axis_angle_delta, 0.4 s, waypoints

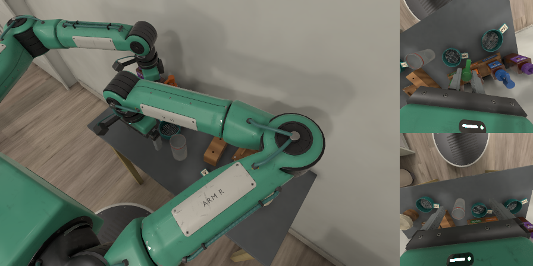R 395 -69 1003, 0 0 -100, 12 99 0, 110. L 578 25 983, -2 1 -100, 68 73 -1, 24. Base. Camera 175 -392 1617, 44 25 -86, 49 -87 0

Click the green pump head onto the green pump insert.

right position: 0.0 -0.1 0.0
left position: 6.4 -8.4 0.9; rotation: -0.08 -0.27 -0.96 2.5; gripper: 1.2
base: 0.0 0.0 0.0
